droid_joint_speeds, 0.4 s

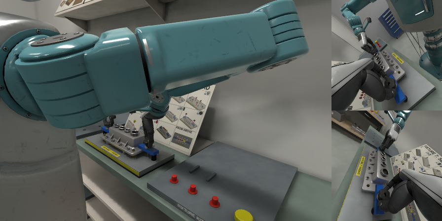R joints 118 43 -124 128 58 -38 54, 426 -99 82, -1 0 -100, 68 73 -1, 19, tips 13 23 124, 14 69 125, 7 45 62. L joints 97 45 -97 91 123 -63 -66, 478 151 84, 0 0 -100, 21 98 0, 17, tips 16 -25 124, 15 -69 126, 7 -44 63. Torso joints 289. Base. Camera -76 -455 355, 84 49 -25, 51 -86 4

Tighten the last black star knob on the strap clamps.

[-0.48, -0.43, 0.53, 0.13, -0.31, -1.74, 2.00, 0.96, 0.000, 0.000, 0.000, 0.000, 0.000, 0.000, 0.000, 0.000, 0.000, -0.08, -0.63, 0.09, -0.82, 0.09, -1.15, -1.53, 0.98, 0.000, 0.000, 0.000, 0.000, 0.000, 0.000, 0.000, 0.000, 0.000, 0.008, 0.000, 0.000, 0.000]
